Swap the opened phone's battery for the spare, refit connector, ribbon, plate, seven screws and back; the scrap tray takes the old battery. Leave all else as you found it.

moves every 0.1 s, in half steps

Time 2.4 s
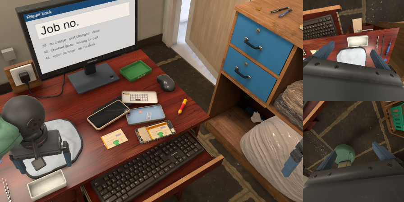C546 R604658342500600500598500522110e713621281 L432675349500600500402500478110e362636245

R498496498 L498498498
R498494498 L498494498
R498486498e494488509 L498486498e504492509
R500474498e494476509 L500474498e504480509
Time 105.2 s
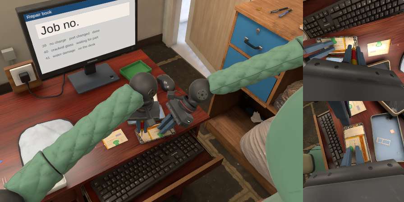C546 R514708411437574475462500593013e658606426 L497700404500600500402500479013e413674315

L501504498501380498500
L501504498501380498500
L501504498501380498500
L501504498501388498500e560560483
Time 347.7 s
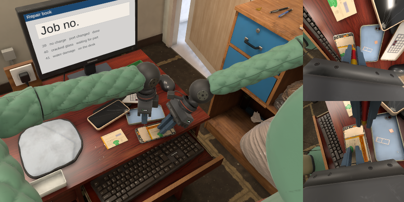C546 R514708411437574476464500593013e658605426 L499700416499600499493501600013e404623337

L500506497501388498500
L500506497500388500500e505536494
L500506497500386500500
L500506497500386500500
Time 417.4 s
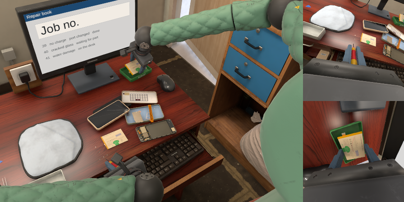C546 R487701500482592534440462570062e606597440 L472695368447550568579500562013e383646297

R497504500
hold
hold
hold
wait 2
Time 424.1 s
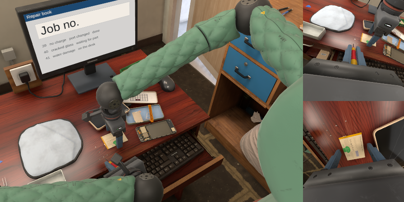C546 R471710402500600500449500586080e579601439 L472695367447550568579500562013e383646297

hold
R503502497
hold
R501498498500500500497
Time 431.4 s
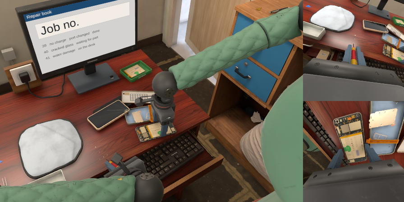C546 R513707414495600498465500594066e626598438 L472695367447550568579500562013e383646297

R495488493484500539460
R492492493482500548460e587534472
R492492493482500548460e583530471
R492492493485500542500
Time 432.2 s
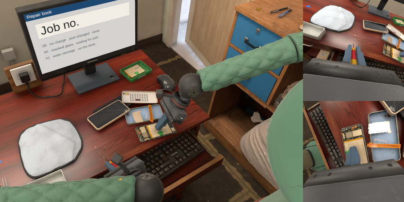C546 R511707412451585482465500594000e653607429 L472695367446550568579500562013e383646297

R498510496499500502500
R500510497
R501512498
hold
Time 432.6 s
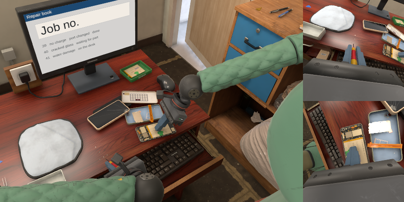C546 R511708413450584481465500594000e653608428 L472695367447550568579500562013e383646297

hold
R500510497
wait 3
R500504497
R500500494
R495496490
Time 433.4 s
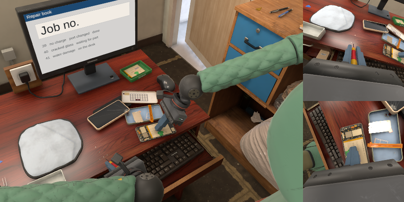C546 R511708413450584481465500594000e653609428 L472695367447550568579500562013e383646297

R490492484501500498500
R478492476e467500514
R471494472e460504516
R473498476e464506514
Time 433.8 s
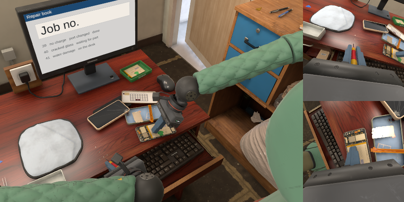C546 R507707409450585481465500594000e649609430 L472695367446550568579500562013e383646297

R478498483
R484498491
R488498492
R490498494
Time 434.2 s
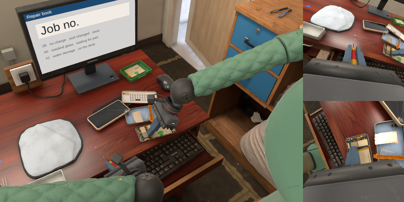C546 R503708407450585481465500594000e645609432 L472695367447550568579500562013e383646297

R490498494
R491500495
R494500495
R495500496
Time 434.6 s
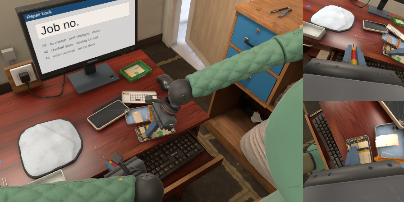C546 R502708406450585481465500594000e643610432 L472695367447550568579500562013e383646297

R498502496
R500504497
R500504497
hold
hold
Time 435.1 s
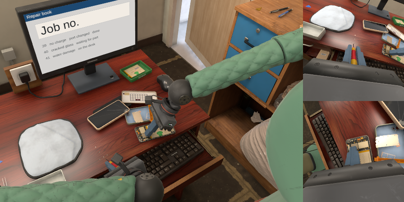C546 R501708406450585481465500594000e643610432 L472695367447550568579500562013e383646297

hold
R500506497
R500508497
R500512497
R500514497
hold
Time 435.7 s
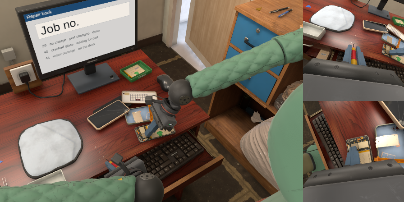C546 R501708406450584481465500594000e643610432 L472695367447550568579500562013e383646297

R500516497
hold
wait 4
R503494500
R506472505503496497522
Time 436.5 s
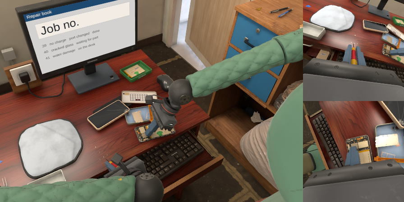C546 R502708406450585481465500594000e643610432 L472695368447550568579500562013e383646297

R506460521512474492500e484462510
R507460535522448487500
R503476542527434484500
R503490548528428482500
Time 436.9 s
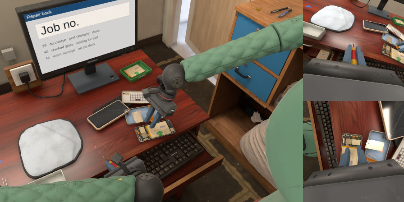C546 R503702414466592479432492573022e639602434 L472695367446550568579500562013e383646297

R504498548528428482500e432470521
R504500551528428482500
R502502552530428481500
R504506554530428481500e432480515
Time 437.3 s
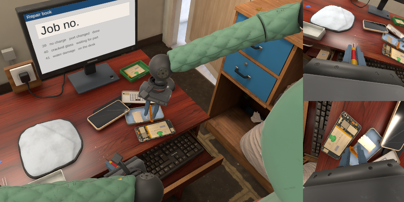C546 R504702424485598485406491534022e627596438 L472695368446550568579500562013e383646297

R504508548526436485500e443482511
R503506539520450489500e448486508
R504504530516462490500e458494506
R501502520512472492500
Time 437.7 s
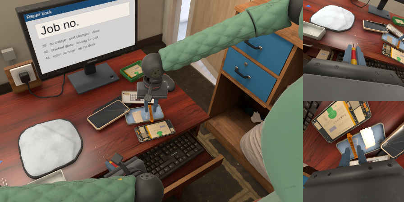C546 R504704434499600498400499491022e618592439 L472695367447550568579500562013e383646297

hold
R499498502503496500500
hold
hold
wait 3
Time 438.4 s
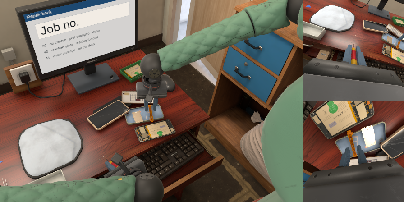C546 R504705435500600500401500487022e617591439 L472695367447550568579500562013e383646297

R503504497
R504512495500502500500
R503516497
R500514497
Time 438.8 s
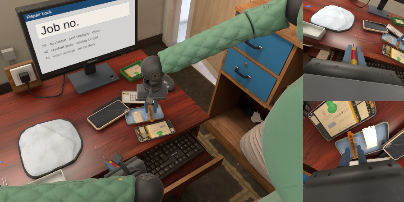C546 R505707435500600500401500488022e617593439 L472695367447550568579500562013e383646297

R500510497
R500506497
R500502497
hold
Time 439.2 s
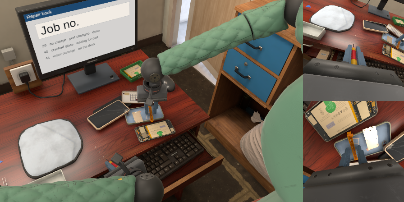C546 R505709435500600500401500488022e616594439 L472695367447550568579500562013e383646297

R500496497501500498497
R500496497501500498496
hold
R500498497500500500497
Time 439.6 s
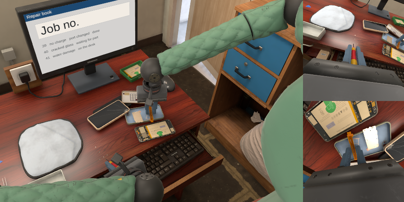C546 R505709435500600500401500488015e616594440 L472695367447550568579500562013e383646297

hold
R500496497500500500497
R500496497
R500496497500500500497
hold
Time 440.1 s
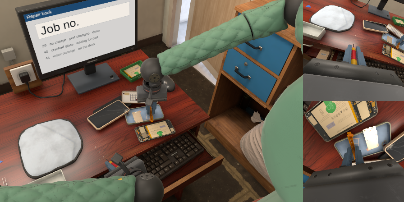C546 R505709435500600500401500488011e616594440 L472695367447550568579500562013e383646297

hold
R501480496500504500500
R501464493500514500500
R506466484502536501496e506490500
R512482474500560500509e504498498 Le498498496
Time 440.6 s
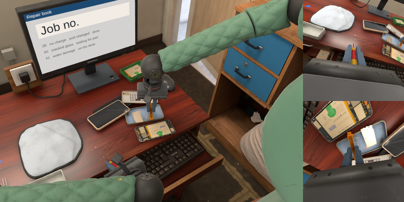C546 R505705434500600500400500496011e618592439 L472695367447550568579500562013e383646297

R515492468500572500500e506504500
R515500468500572500500e506514500
R513494469500574500500
R515498468498574499500
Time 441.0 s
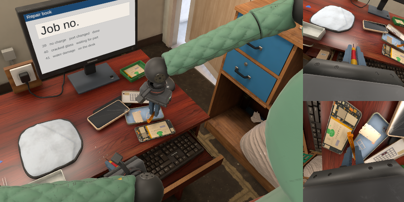C546 R508703427500600500414500551011e621592439 L472695368447550568579500562013e383645297

R515498468501574498500
R513496469501572498500e503512500
R512500471500564500500e502508501
R510504477500552500500
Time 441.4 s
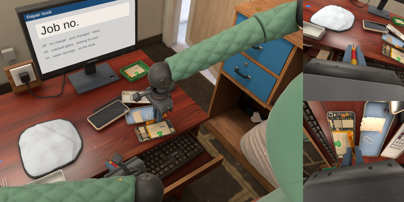C546 R511704422500600500446500584011e624595438 L472695367447550568579500562013e383646297

R505510485500532500500
R502516491500516500500
R501514496
hold
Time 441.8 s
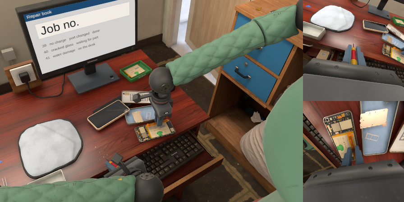C546 R512707419500600500465500594011e624597438 L472695367446550568579500562013e383646297

R500498497500500500500
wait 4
R497498497
R494502495
R494504495
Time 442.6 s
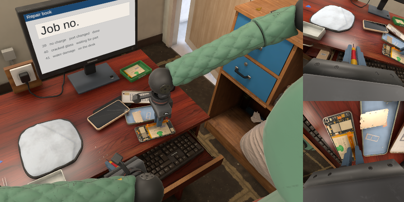C546 R512708419500600500465500594011e624598438 L472695367447550568579500562013e383646297

R498504496
R500502497
R500502497
hold
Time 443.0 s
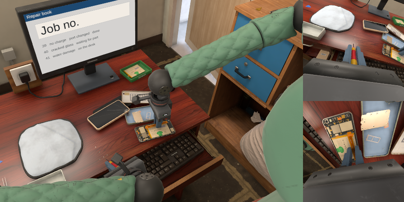C546 R511709419500600500465500594011e623598438 L472695367447550568579500562013e383646297

hold
hold
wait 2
R500496497500502500510
R500496497500502500506
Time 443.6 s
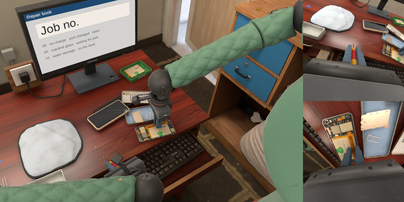C546 R511709419500600500466500594021e623598438 L472695367447550568579500562013e383646297

hold
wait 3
R498494499
R498490499500500500483
hold
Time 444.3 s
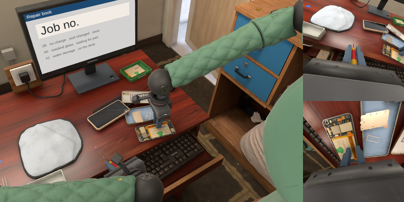C546 R511709419500600500466500594017e623598438 L472695367447550568579500562013e383646297

hold
hold
hold
R500498497
R500502497
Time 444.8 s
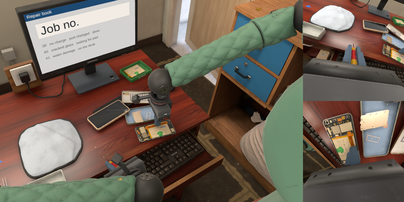C546 R511708419500600499466500594000e623598438 L472695367447550568579500562013e383646297

R500506497
R501508498
hold
R501506498
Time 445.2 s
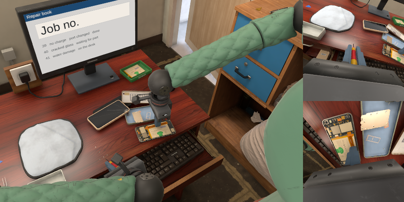C546 R511709419500600499466500594000e623599438 L472695367447550568579500562013e383646297

hold
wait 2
R497486500500492500540
R492468503500482500500e487484502
R479464509499458502500e478478504
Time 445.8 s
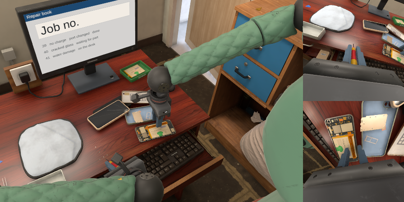C546 R510706420500600499457501590036e623597438 L472695368446550568579500562013e383646297

R468474512496436502500e468486507
R463484515495424503500e464494506
R462488517493422505500e464498506
R462492517493420505500e461502506
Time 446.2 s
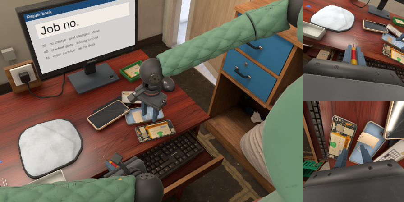C546 R502703424499600494416502554040e617594439 L472695367447550568579500562013e383646297

R464496517495422503500e455510506
R464502517495422503500e449512507
R466506515495426503500e451512505
R470506514495434503500
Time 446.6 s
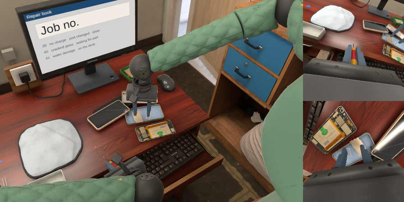C546 R495704428501599490400502502040e609595440 L472695367447550568579500562013e383646297

R474504512496444502500
R482502508497458503500
R486502504499470502500
R493500502500484500500
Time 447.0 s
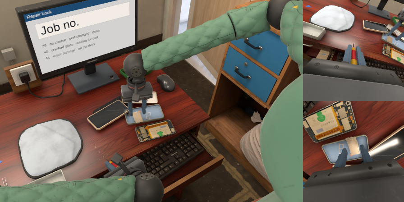C546 R491705429504599488404500473040e604597441 L472695367447550568579500562013e383646297

hold
hold
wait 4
R501506496
R502512494
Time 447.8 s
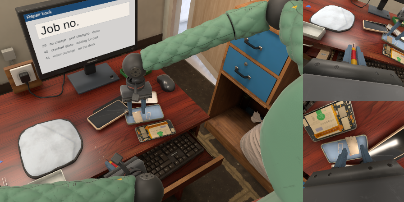C546 R491706430504599488404500473040e604597441 L472695367447550568579500562013e383646297

R502516494e489510501
R501512496499500502500 Le497496497
R501508496
R500504497500500500500
